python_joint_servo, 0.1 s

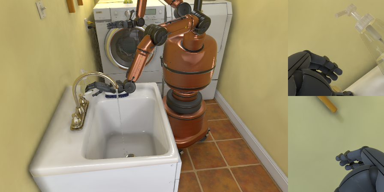R joints 0 39 -8 129 -29 -73 89, 544 -85 1166, 51 86 7, 86 -50 -11, 81, tips 13 -10 103, 18 89 104, 3 90 105, -11 90 102. L joints 28 76 -16 65 -32 -63 22, 678 418 932, 79 -5 -61, -61 -14 -78, 31, tips 12 -17 105, 18 -61 105, 4 -61 105, -10 -65 103. Torso joints 227. Camera 456 1294 1483, -7 -82 -56, -99 10 -2
right.servo_j([0.002, 0.679, -0.134, 2.248, -0.508, -1.277, 1.556])
right.gripper.move(0.081)
right.move_thumb(0.013, -0.010, 0.103)
right.move_index(0.018, 0.089, 0.104)
right.move_middle(0.003, 0.090, 0.105)
right.move_ring(-0.011, 0.090, 0.102)
left.servo_j([0.489, 1.322, -0.284, 1.130, -0.560, -1.093, 0.384])
left.gripper.move(0.031)
left.move_thumb(0.012, -0.017, 0.105)
left.move_index(0.018, -0.061, 0.105)
left.move_middle(0.004, -0.061, 0.105)
left.move_ring(-0.010, -0.065, 0.103)
torso.move(0.227)

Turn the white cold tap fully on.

right.servo_j([0.001, 0.679, -0.134, 2.248, -0.506, -1.277, 1.555])
left.servo_j([0.507, 1.316, -0.290, 1.140, -0.573, -1.108, 0.396])
left.move_thumb(0.013, -0.017, 0.105)
left.move_index(0.018, -0.062, 0.105)
left.move_ring(-0.011, -0.060, 0.102)
